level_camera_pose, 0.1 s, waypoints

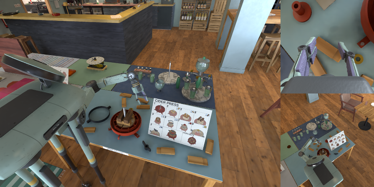R -11 856 984, 34 88 -34, -85 13 -50, 56. Base. Camera 952, -2 62 79, 100 4 0
R497714496534588466415513450056 B500500500

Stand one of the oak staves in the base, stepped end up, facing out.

R495714509541585468427509432056
